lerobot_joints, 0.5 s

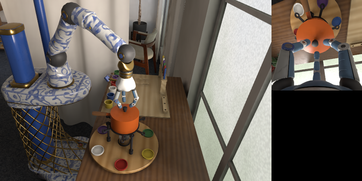R joints 36 31 4 85 -2 65 -77, 487 -282 273, 0 0 -100, 70 71 0, 42, tips 0 -29 146, 25 15 147, -24 14 147. Torso joints 577. Base. Camera 555 -1045 840, -2 84 -54, 100 6 5
{"j1.pos": 36.4, "j2.pos": 30.6, "j3.pos": 4.3, "j4.pos": 84.5, "j5.pos": -2.5, "j6.pos": 64.9, "j7.pos": -77.2, "grip.pos": 29, "thumb_x.pos": 0.0, "thumb_y.pos": -29.0, "thumb_z.pos": 146.5, "index_x.pos": 24.9, "index_y.pos": 14.7, "index_z.pos": 146.8, "middle_x.pos": -24.4, "middle_y.pos": 14.5, "middle_z.pos": 146.7, "t1.pos": 576.9, "forward.pos": 0.0, "left.pos": 0.0, "turn_left.pos": 0.0}

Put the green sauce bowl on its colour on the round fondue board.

{"j1.pos": 26.1, "j2.pos": 19.5, "j3.pos": 5.1, "j4.pos": 101.1, "j5.pos": -4.2, "j6.pos": 60.2, "j7.pos": -60.3, "grip.pos": 51, "thumb_x.pos": 0.0, "thumb_y.pos": -43.9, "thumb_z.pos": 146.5, "index_x.pos": 38.9, "index_y.pos": 21.7, "index_z.pos": 146.8, "middle_x.pos": -38.4, "middle_y.pos": 22.5, "middle_z.pos": 146.7, "t1.pos": 576.8, "forward.pos": 0.0, "left.pos": 0.0, "turn_left.pos": 0.0}
